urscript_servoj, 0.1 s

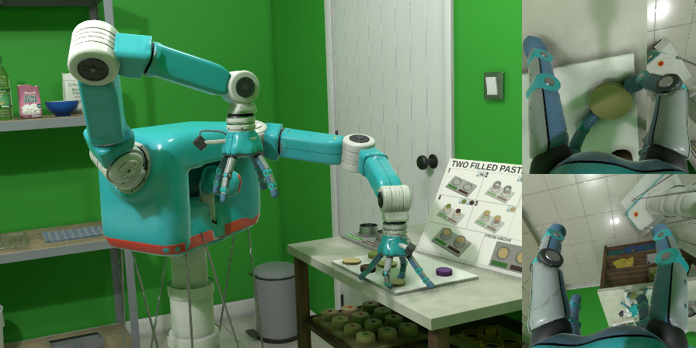R joints 145 69 -124 120 -49 70 146, 353 -226 304, 0 0 -100, 0 100 0, 126, tips 0 -73 123, 72 0 123, 0 72 123, -72 0 123. L joints 77 37 -84 75 -92 71 -37, 530 155 10, 1 -5 -100, 0 -100 5, 50, tips 0 33 113, 90 0 114, 0 -30 111, -92 0 112. Torso joints 442. Base. Camera 1106 -1320 531, -54 83 -14, 84 54 -5
servoj([2.5311, 1.2029, -2.1711, 2.1028, -0.8467, 1.2276, 2.5427]) # right
rq_move(0) # right
set_thumb([0.000, -0.073, 0.123]) # right
set_index([0.072, 0.000, 0.123]) # right
set_middle([0.000, 0.072, 0.123]) # right
set_ring([-0.072, 0.000, 0.123]) # right
servoj([1.3476, 0.6420, -1.4735, 1.3085, -1.6011, 1.2310, -0.6435]) # left
rq_move(155) # left
set_thumb([0.000, 0.033, 0.113]) # left
set_index([0.090, 0.000, 0.114]) # left
set_middle([0.000, -0.030, 0.111]) # left
set_ring([-0.092, 0.000, 0.112]) # left
set_torso([0.442])
set_base([0.000, 0.000, 0.0000])

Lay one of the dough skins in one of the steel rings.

servoj([2.5322, 1.2037, -2.1709, 2.1035, -0.8464, 1.2284, 2.5431]) # right
servoj([1.3581, 0.6541, -1.4721, 1.3280, -1.5966, 1.2448, -0.6325]) # left
rq_move(159) # left
set_thumb([0.000, 0.032, 0.114]) # left
set_index([0.094, 0.000, 0.110]) # left
set_middle([0.000, -0.029, 0.111]) # left
set_ring([-0.095, 0.000, 0.110]) # left
set_base([0.000, 0.000, 0.0004])
